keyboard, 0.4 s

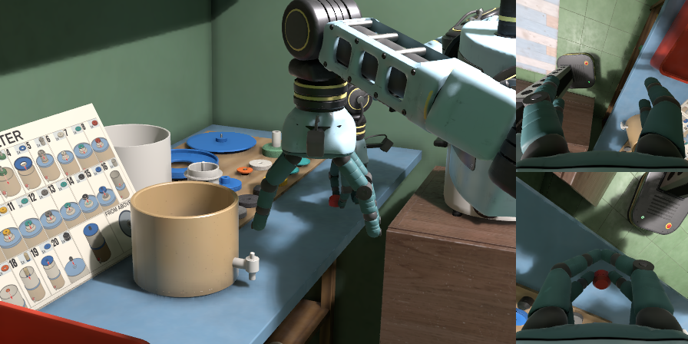R 192 577 1582, 0 100 1, 21 0 -98, 0, tips 18 -7 129, 19 5 129, -19 17 130, -19 -18 130. L 71 344 877, 0 100 0, -99 0 13, 112, tips 18 66 131, 19 -66 131, -19 -66 131, -19 66 131. Base. Camera 640, 0 31 95, 100 -1 0

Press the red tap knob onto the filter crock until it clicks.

R> a6 r23 s9 thumb 0 -1 0 index 0 1 0
